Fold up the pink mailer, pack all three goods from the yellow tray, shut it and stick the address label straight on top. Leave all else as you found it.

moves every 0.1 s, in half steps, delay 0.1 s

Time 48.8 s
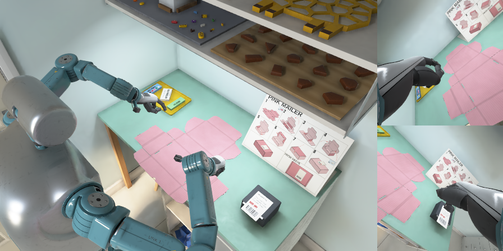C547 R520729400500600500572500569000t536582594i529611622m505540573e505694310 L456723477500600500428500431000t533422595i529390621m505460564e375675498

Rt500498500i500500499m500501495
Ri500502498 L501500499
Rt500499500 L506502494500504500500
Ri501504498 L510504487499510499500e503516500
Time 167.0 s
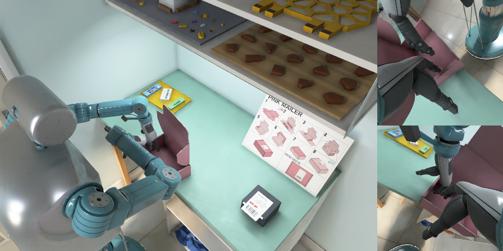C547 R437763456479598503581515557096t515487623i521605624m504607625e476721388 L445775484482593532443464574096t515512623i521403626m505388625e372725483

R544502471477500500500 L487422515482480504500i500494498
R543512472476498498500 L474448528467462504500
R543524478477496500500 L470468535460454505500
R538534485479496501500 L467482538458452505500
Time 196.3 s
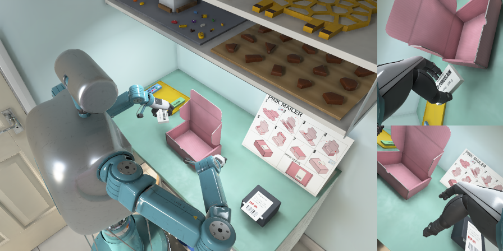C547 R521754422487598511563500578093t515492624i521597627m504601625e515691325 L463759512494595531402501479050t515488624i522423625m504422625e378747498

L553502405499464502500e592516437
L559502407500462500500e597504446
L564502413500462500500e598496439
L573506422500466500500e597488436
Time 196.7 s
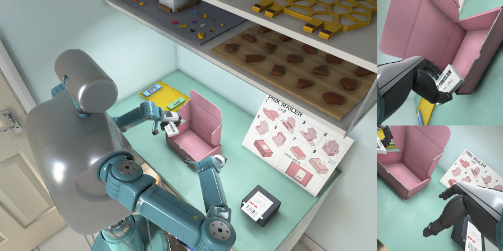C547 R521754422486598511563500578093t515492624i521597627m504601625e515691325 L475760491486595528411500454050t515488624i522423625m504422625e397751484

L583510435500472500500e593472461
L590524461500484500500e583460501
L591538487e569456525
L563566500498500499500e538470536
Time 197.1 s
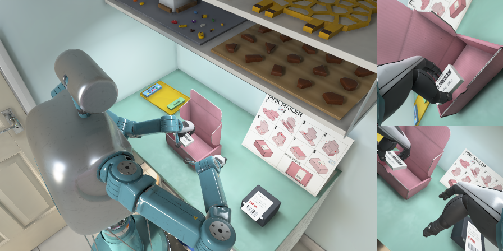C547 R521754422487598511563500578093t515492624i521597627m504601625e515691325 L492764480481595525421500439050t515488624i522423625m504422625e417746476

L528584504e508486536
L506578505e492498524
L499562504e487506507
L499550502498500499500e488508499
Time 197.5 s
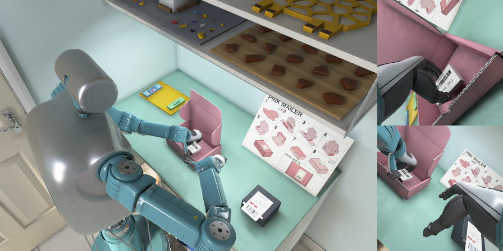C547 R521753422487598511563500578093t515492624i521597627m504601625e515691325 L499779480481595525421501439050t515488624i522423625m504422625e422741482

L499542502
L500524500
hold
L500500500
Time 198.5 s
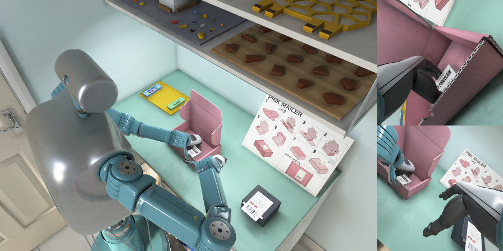C547 R521754422486598511563500578093t515492624i521597627m504601625e515691325 L499786480481595525421500439052t516489624i521422625m504422625e420743482

Lt500501500i500498500m500498500
Lt500504500i500495500m500494500
Lt499507500i500492500m500493500
Lt499504500
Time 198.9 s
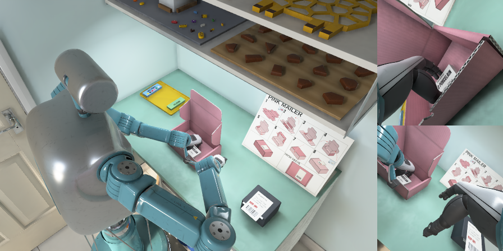C547 R521754422486598511563500578093t515492624i521597627m504601625e515691325 L499786480481595525421500439058t516491624i522419625m504419625e420743482

Lt500501500
L500496500i499499500
L500468500497500498500t500498500
L497434500494500495500t500497500i499503500m500503500
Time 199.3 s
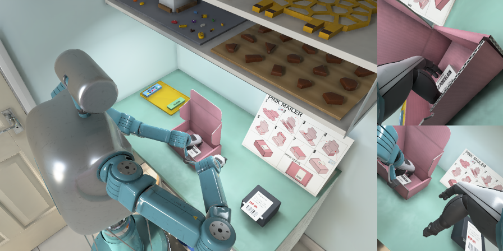C547 R521754422486598511563500578093t515492624i521597627m504601625e515691325 L499786480481595525421500439067t515495624i522413625m504413625e420743482

L490410503483498487500t500496500m500501500
L481406505473496479500t500486500i500509500m500505500
L452428513467490474500t500499500i500501500m500501500
L426454521465484470500t500490500i500507500m500505500
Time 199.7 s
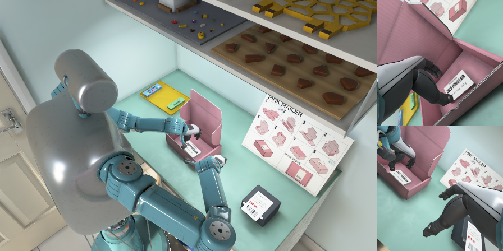C547 R521754422486598511563500578093t515492624i521597627m504601625e515691325 L497769480491599513422501438059t515490624i521416625m504415625e417743486

L412472533467476467500t500504500i500498500m500500501e390532524
L412482546472468471500m500499500e387526516
L421490560481460475500m500498500e398516508
L431496573487452480500
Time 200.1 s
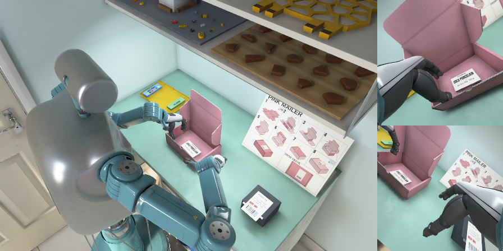C547 R521754422486598511563500578093t515492624i521597627m504601625e515691325 L481761486514599490434501425055t515487625i521418625m504417626e396749491

L436498580491450483500
L438496584491450483500
L441498586494452485500
L446498590495454486500e454496500
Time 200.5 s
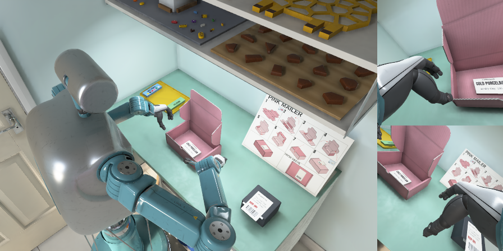C547 R521754422486598511563500578093t515492624i521597627m504601625e515691325 L467760503532594489464502407058t515490625i521417625m504416625e379751490

L452498592497456490500e470494507
L460500595498458493500e485496506
L466502597498460496500e500496510
L472502599500464500500e509494517
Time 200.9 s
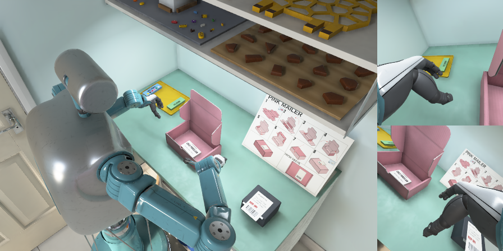C547 R521754422486598511563500578093t515492624i521597627m504601625e515691325 L457759523542591499496500400058t515490625i521417625m504416625e371750490

L475500602502466501500e516492522
L475500602502466501500e519492525
L476500600500466500500e522490527
L476502600500466500500e526488528
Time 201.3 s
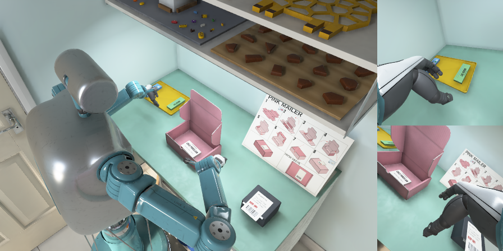C547 R521754422487598511563500578093t515492624i521597627m504601625e515691325 L451760545541591509522500403058t515490625i521417625m504416625e374748495

L476502600503466500500e530486530
L476500600503466500500
L478500601502468501500
L478500601502468501500
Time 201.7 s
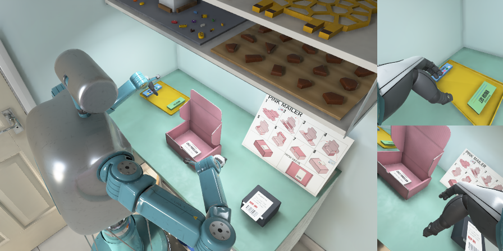C547 R521754422486598511563500578093t515492624i521597627m504601625e515691325 L446760567538590519546500411058t515490625i521417625m504416625e381745502

L476502600502466501500
L478500597500468500500
L482500582500472500500
L486500565503478500500e527468531
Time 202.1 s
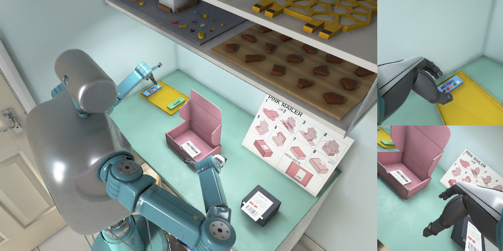C547 R521754422487598511563500578093t515492624i521597627m504601625e515691325 L441760589532591527566499425058t515490625i521417625m504416625e390739510

L492500537503488500500
hold
hold
hold
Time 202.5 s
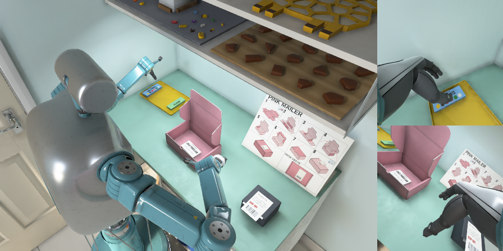C547 R521754422487598511563500578093t515492624i521597627m504601625e515691325 L438760598529591531573499432058t515490625i521417625m504416625e394734514

hold
hold
L500526500
L501554498
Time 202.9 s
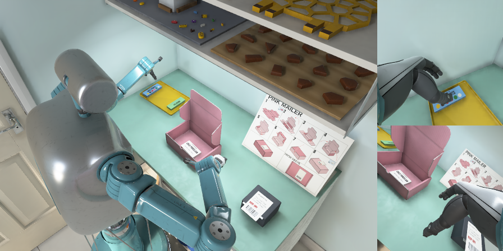C547 R521754422486598511563500578093t515492624i521597627m504601625e515691325 L438760598529590531573500432058t515490625i521417625m504416625e394735514

L501572498
L500574497
L500564497
L500550497502500501500
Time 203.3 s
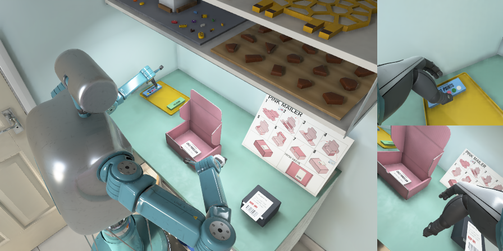C547 R521754422486598511563500578093t515492624i521597627m504601625e515691325 L439776598529591531573500432058t515490625i521417625m504416625e394737511

L501540498
L501534498
L506522495
L509512492
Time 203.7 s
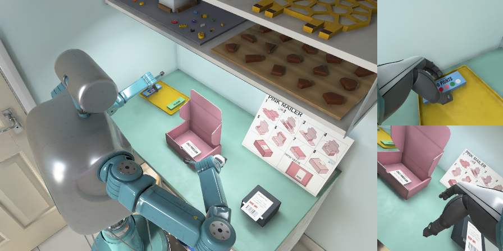C547 R521754422487598511563500578093t515492624i521597627m504601625e515691325 L439784598528591531573501432058t515490625i521417625m504416625e395738510

L509506492
L505506494
L504508495
L505508496
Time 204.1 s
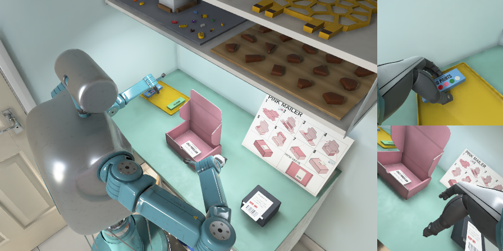C547 R521754422486598511563500578093t515492624i521597627m504601625e515691325 L440785596529591532573501432058t515490625i521417625m504416625e396739509

hold
hold
Lt500497500i500503500m500503500
Lt500495500i500505500m500505500
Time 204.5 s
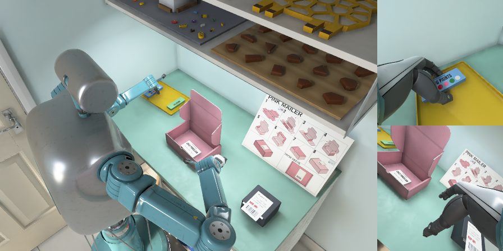C547 R521754422486598511563500578093t515492624i521597627m504601625e515691325 L441786596528591532573501432058t515490625i521417625m504416625e397739508

Lt500495500m500505500
Lt500495500i500505500m500505500
Lt500496500i500505500m500505500
Lt500496500i500505500m500505500
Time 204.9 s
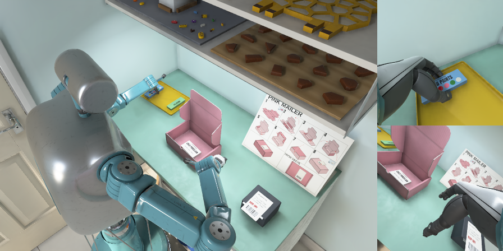C547 R521754422486598511563500578093t515492624i521597627m504601625e515691325 L441786596528591531573501432047t515484625i521422625m504422625e397739508

Lt500496500i500505500m500505500
Lt500501500i500501500m500505500
Lt500494499i500504499m500502499
Lt501481496i500511497m500505498
Lt502469491i500518495m500508497
Lt503467490i500520495m500510497
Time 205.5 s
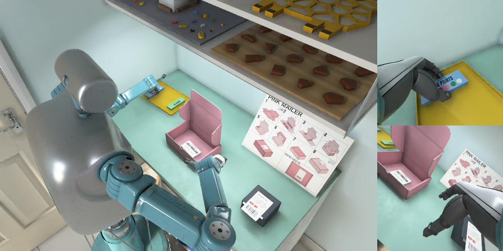C547 R521754422486598511563500578093t515492624i521597627m504601625e515691325 L441786596529591531573501432041t515482624i521427625m504426625e397739508

Lt503467490i499521495m500511497
hold
hold
Li500522494
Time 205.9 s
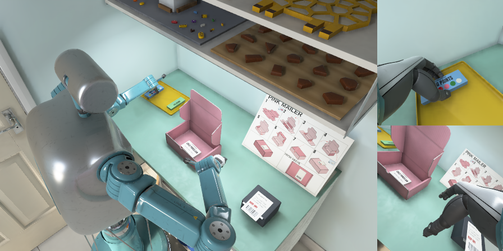C547 R521754422486598511563500578093t515492624i521597627m504601625e515691325 L441786596529591531573501432039t515480624i521427625m504426625e397739508

hold
L500494500
L500466500
L500432500e489494511
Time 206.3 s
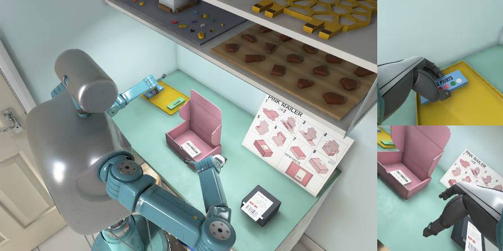C547 R521754422486598511563500578093t515492624i521597627m504601625e515691325 L441786596529591531573501432039t515480624i522427625m504426625e397739508

L500408497
L501400488499504502500
L508412463499512502500
L513432434500522500500
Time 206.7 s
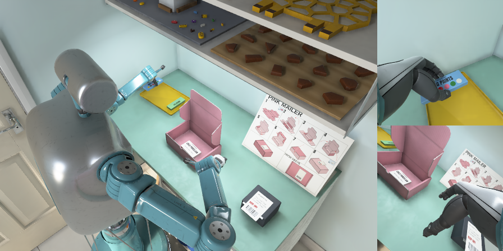C547 R521754422487598511563500578093t515492624i521597627m504601625e515691325 L441768594529591531573501431039t515480624i522427625m504426625e395738510

L516462414498530499500
L520488402497534500500e454530467
L522500396499536502500e454528465
L522502396500536500500e456526461
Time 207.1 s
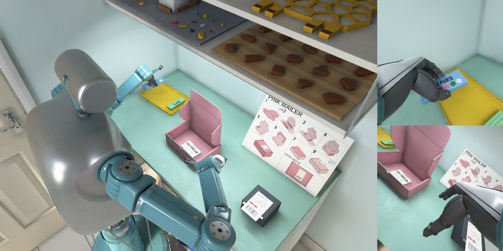C547 R521754422486598511563500578093t515492624i521597627m504601625e515691325 L445759577534591525557500418039t515480624i522427625m504426625e387743505

L523502394498536499500e461522462
L523504394497536500500e466518466
L523504394497536500500e469514468
L523502394498536499500e470512470
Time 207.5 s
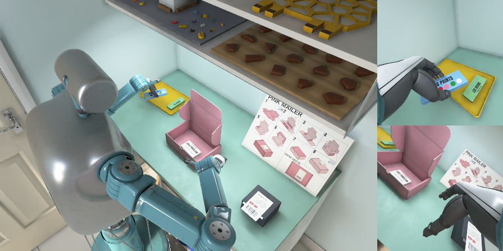C547 R521754422486598511563500578093t515492624i521597627m504601625e515691325 L450759555539591515534501406039t515480624i522427625m504426625e378748497

L523502394500536500500e474510472
L525502396499536502500e480508474
L528502398497538500500e486506479
L532502399498542499500e488506486
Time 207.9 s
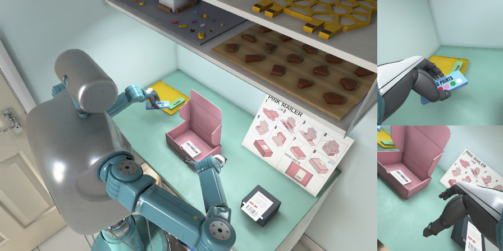C547 R521753422487598511563500578093t515492624i521597627m504601625e515691325 L455759532542591504508501400039t515480624i522427625m504426625e373750491

L537502402500546500500e493504492
L543502405499548502500e504500498
L550502409497552500500e512498504
L553504415498554499500e517498511
